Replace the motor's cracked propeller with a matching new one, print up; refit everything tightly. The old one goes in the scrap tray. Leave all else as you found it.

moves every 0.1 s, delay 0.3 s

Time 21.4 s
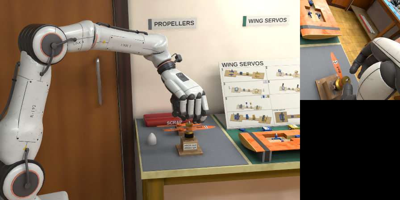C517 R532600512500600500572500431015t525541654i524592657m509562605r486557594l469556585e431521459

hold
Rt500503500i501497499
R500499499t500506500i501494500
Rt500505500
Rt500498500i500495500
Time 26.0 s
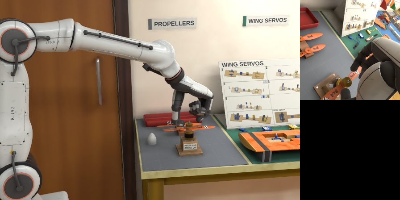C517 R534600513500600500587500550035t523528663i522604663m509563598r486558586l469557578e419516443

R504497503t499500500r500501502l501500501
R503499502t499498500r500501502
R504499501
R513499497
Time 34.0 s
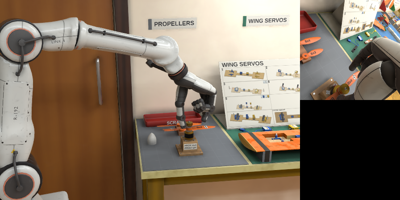C517 R536598516500600500587500550044t521520677i521609674m509562605r486557593l470555584e421517445

R496500496501500499500t500504499i500500499
R496501496501500499500t500511492i500499498m500500497r500501498l500500498
R496503497t500505492i500496500m499500500r500500501l500500501
R496503497500500499500t500505486i500496501m500500501r500500501l500500501
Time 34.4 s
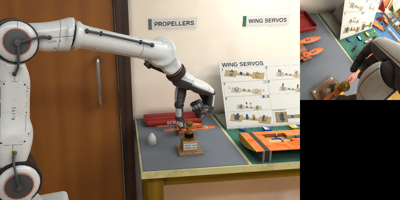C517 R535598515501600501586499550039t521519677i524596657m509562605r486557593l470555584e419517444

R496504497500500499500t502509485i500497501m500500502
R497505497501500499500t502510488i500495500
R498506497501500499500t502508494i501495500
R498505498501500499500t501506499
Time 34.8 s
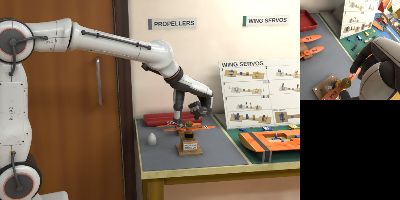C517 R534600514503600501586497550027t522530663i524593657m509561605r486557594l470555585e417516443

R498503499
R499501499500500499500t500503500
R499501499500500499500t500503500
R499500499t500503500
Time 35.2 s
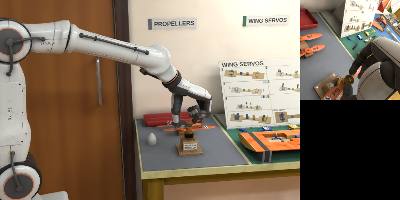C517 R533602513504600503586495550013t524541655i525589657m509561605r486557594l470555585e416516442

Rt500500499i500497499m500500499r500500499l501500499
Rt500501498i500495498m500500496r500500496l501500496
Rt501504497i501493497m500499495r500500496
Rt501505498m500500495r500500496l501501496
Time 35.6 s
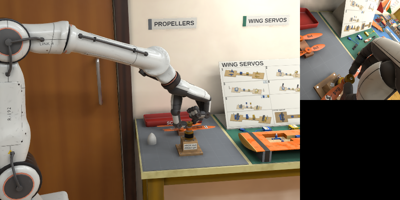C517 R533603513505600503586494550011t524543655i525588657m509561605r486557594l470555585e415516442

Rm500500495r500500496l501501496
Rt501507498i501494498m500500496r500500496
Rm500500496r500501496l500501497
Ri501493498m500500496r499501496l500501497
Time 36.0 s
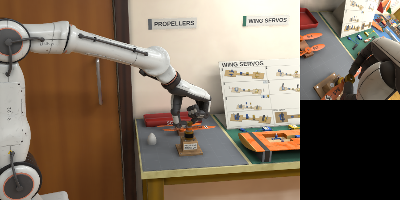C517 R533603513505600503586494550008t525544654i526585655m509561599r486557589l470556580e415516442

Rt500507498m500500496r499501496l500501497
Rm500501496r499501497l500501497
R500497499r500502497
R500491499m500502498l500501498
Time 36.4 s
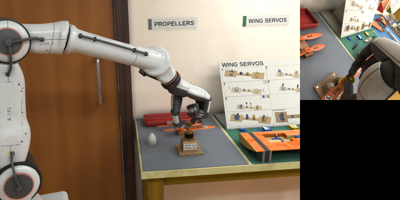C517 R533603513505600503586494550007t525544654i525584656m509561594r486558583l470558576e415516442

R500484498
R504480494m500501499r499502499
R511481487
R522489476
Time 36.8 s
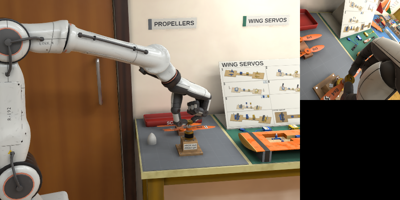C517 R533600513505600503586494550008t524545654i525584656m509563590r486559580l469559573e415516442

R531498467
R534504464
R530511467
R522527475
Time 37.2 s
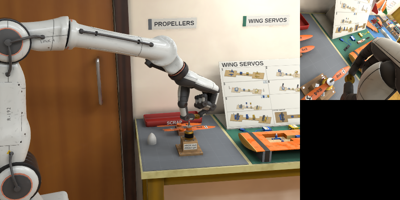C517 R540594505505600503586494550008t524545654i525584656m509564589r485561580l469559572e416516442

R512540487
R504549494
R500549499
R498543500
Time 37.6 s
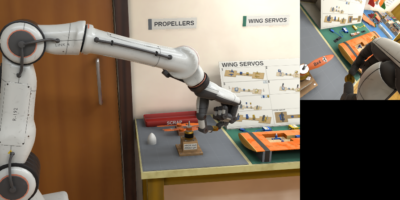C517 R552603494504600503586495550008t524545654i525584656m509564589r485561580l469559572e425517443

R498535500
R498523500
R498511500t501505498i501495498
R498504500t500501500i500499500
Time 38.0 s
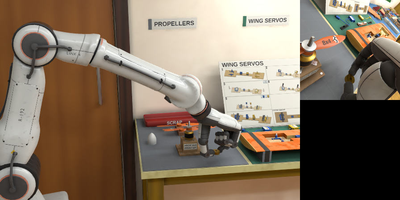C517 R553623493505600503586495550008t524545654i525584656m509564589r485561580l469559572e432519444

Rt500499501i500501500
Rt500498501i500501500
Rt500497501i500502500
Rt500496501i500502500
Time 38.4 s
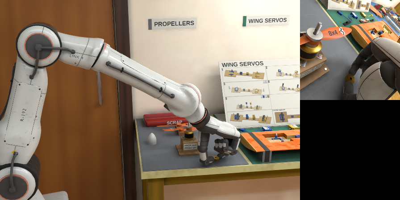C517 R553627493505600503586494550009t524545654i525585656m509564589r485561580l469559572e434520445

Rt500494501i499504500
Rt500493501
Rt500493501i499503500
R498493500t500494502
R498480500t500495502r501500500l499500500
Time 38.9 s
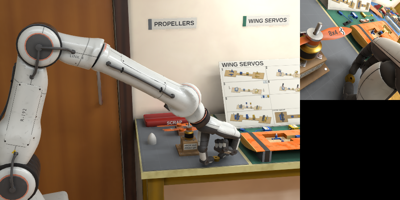C517 R553627493505600503586494550011t524544653i525587656m509564589r485561580l469559572e434520445

R499464500t501500501i500502500m500499504r501499502l499499502
R499454499t501504500i500501500m500499508r501496505l501496504
R499451500t500505500m500499508r500497509l501499506
R497451502t500502500m500499512r499498512l502498510
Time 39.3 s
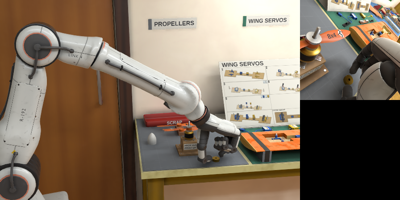C517 R553625493505600503586494550019t524537654i525590656m509564589r485561580l469559572e433519445

R489459510t500505500i500496501
R478469520
R470483529500500500500
R467494532t500499500i500498499
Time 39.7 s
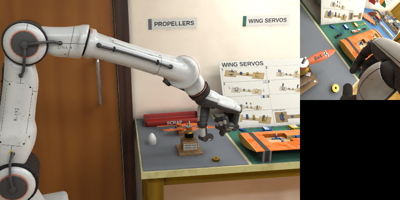C517 R552604493505600503586494550015t524540655i525592656m509562600r486557590l469556580e426518443

R468499531t500502499i501496498m500500498r500501498l500501498
R473500526t500498500i500499500m500501500r500501500l500500501
R482499518501499500500t500502499i500498499m500500499r500500499l501500500
R493499507t500501501i500502501m499500501r500500501l501500501
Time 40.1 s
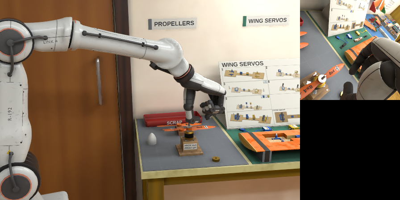C517 R541595505506600503586493550010t525544655i525588657m509561605r486557594l470555584e417516442

R498500500
hold
hold
R500502499
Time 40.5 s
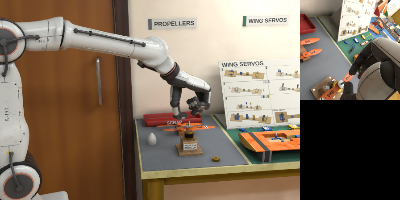C517 R533595513507600503586493550008t525545654i525586656m509561604r486557593l470556584e413516441

R499507499
R499513500
R499515500
R499515500
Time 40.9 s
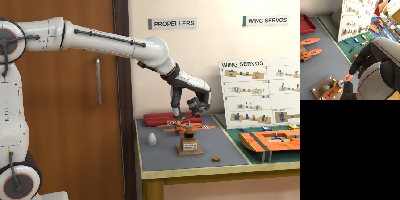C517 R533596512506600503586493550008t525545655i525588657m508561605r486557594l470556584e413516441

R499513499
R499508499
R499503499
hold
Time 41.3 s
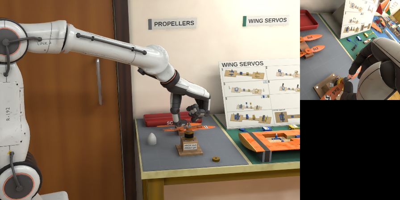C517 R532602513506600503586493550008t525545655i525588657m508561605r486557594l470556584e414516441

R500499499t500501500i500499500
Rt500505500i500495500
hold
Rt499504500i500494500
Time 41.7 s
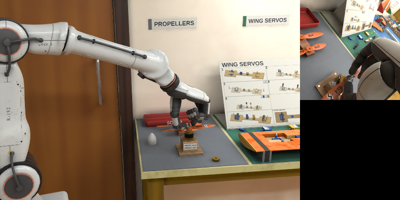C517 R532604513506600503586493550008t525545655i525588657m508561605r486557594l470556584e415516441

Rt500499499i500498499
Rt500501498i500497498m500501499r500500498l500500499
Rt501503498i501496497m501500496r500500496l500500496
Rm501500495r500500496
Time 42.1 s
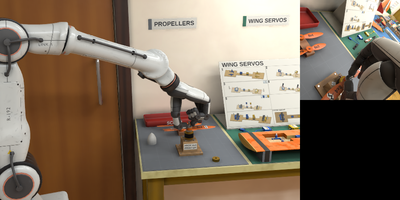C517 R532604513506600503586493550003t525549655i525585657m508561605r486557594l470556584e415516441

Rt501504499m500500495r500500496l501501496
Ri500496498m500500495r500500496l501501497
Rt501505498i501495498m500500496r500501496l501501497
Rt501506498m500500496r500501496l500501497
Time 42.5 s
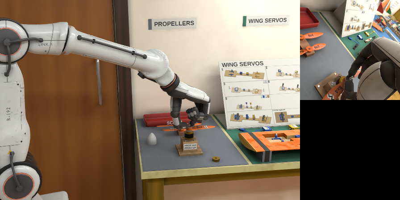C517 R532604513506600503586493550003t524548654i526583656m509561601r486557590l470556581e415516441

R499499499m500500496r500501496l500501497
R500493499
R500485499m500501497r500501496l500501497
R499479499t500505498m500501497
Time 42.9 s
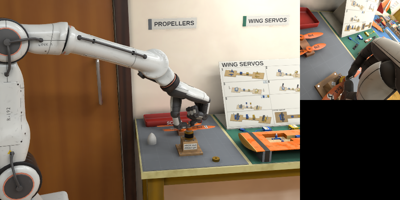C517 R532604513506600503586493550003t525549654i526583656m509562595r486558586l470557577e415516441

R500477496t500503499i500497499m500502498r499502498
R501482482t500502499m500501501r499501501l501500501
R502491465m500500503r500501502l501499502
R503501456m500499503r500500502l501499502
